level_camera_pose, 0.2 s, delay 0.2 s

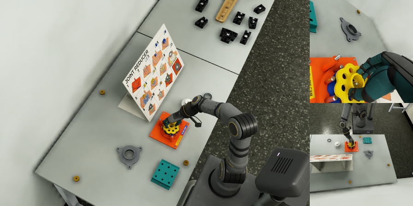R 151 1530 770, -5 100 4, -99 -5 -14, 29, tips 12 19 104, 18 60 105, 3 60 106. Base. Camera 1598, 4 86 51, 100 -4 0
R538883443495600504401495486029t500500500i500500500m500500500 B500500500

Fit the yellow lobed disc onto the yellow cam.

R538883443499600501401500486014t501509499i500495499m500496499
